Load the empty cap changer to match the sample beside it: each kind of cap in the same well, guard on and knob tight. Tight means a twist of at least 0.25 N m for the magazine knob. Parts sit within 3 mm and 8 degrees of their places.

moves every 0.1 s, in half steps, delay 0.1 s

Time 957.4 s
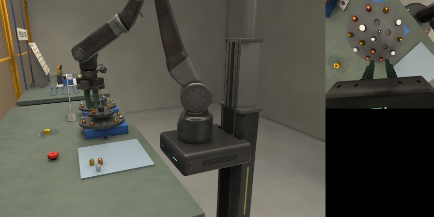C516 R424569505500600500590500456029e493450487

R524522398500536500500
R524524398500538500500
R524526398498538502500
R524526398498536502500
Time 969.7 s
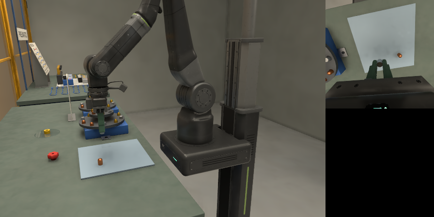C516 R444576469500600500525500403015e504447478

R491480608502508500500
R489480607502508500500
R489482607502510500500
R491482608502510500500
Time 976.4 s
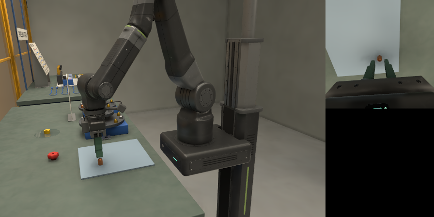C516 R446590442500600500535500406026e493454458

R504528502
R502532500
R502524502
R502510502
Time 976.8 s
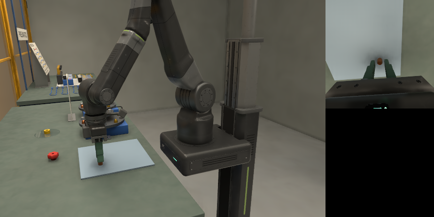C516 R446596442500600500535500406026e489457455

hold
hold
R502500500500500500483
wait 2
R500498502
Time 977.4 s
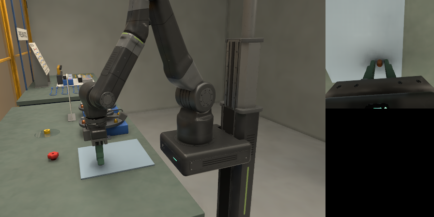C516 R446597442500600500535500406026e489457455

hold
hold
R502492500
R502478500
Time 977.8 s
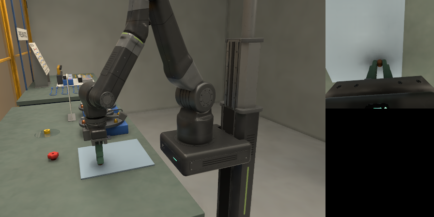C516 R446597442500600500535500406015e489457455

R503462512
R504446530
R506444557500496500500
R506450581500494500500
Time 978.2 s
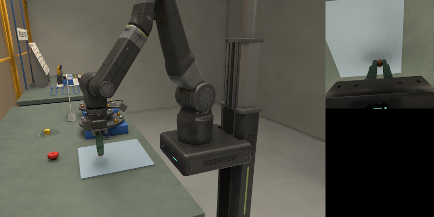C516 R446587448500600500536500407015e496452464

R504458599502492500500
R502464604502490500500
R500470606502490500500
R497472608502492500500
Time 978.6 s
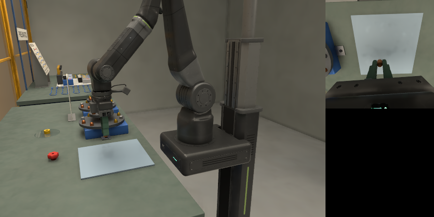C516 R447579469500600500542500409015e503447476

R493474608502490500500
R491474608502490500500
R487474607502490500500
R485476607502490500500
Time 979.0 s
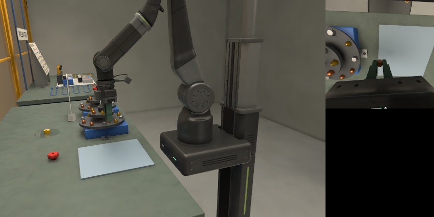C516 R445573492500600499548500412015e506446485

R481478607502492500500
R479478607502492500500
R475480606502490500500
R473482606502490500500
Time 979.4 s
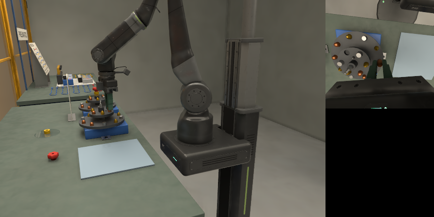C516 R441569515500600499554500416015e504446491

R472488600502492500500
R473496590502494500500
R479506567
R489518535
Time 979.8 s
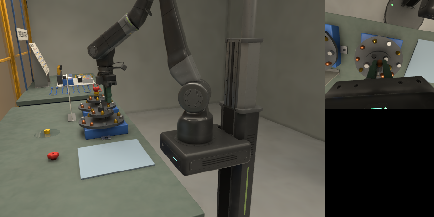C516 R435568533500600500558500418015e497449499

R497518512
R500508502
hold
hold
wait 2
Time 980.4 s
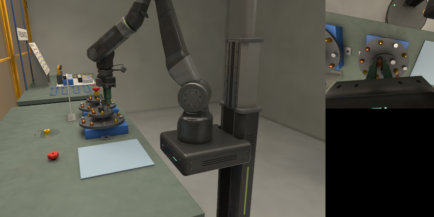C516 R435570535500600500558500418015e494450500

hold
R500500496
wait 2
R502498500
R502500500
R504508500
